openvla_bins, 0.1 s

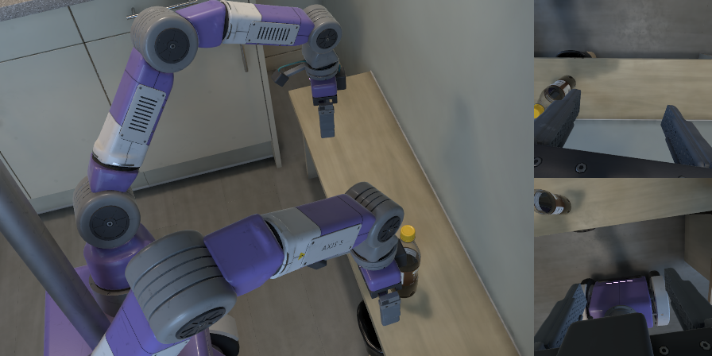R 182 184 1010, 19 60 77, 25 73 -63, 94. L 125 -135 1319, 12 65 75, -4 -76 65, 94. Camera 1329, -12 -65 -75

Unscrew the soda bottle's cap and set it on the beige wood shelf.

131 131 145 135 131 114 255 136 137 123 132 147 150 255
